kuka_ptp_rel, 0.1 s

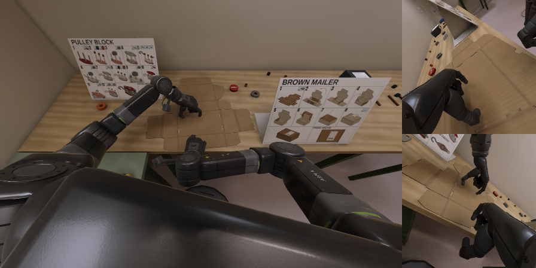R joints 50 0 -99 115 5 -109 95, 274 107 43, 12 1 -99, 98 13 12, 29, tips 16 17 107, 16 78 108, 6 44 75, -10 40 66, -22 39 60. L joints 37 38 -39 90 75 -71 -43, 470 173 33, -1 0 -100, -32 95 0, 47, tips 17 -6 120, 14 -93 123, 6 -44 74, -10 -40 66, -21 -39 59. Torso joints 369. Base. Head 14 59. Camera 58 18 595, 49 12 -86, 24 -97 0

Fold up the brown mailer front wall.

R: GRIP(29.1)
L: GRIP(70.4)
L: SET_thumb({thumb_x 2.1, thumb_y 1.0, thumb_z -1.0})
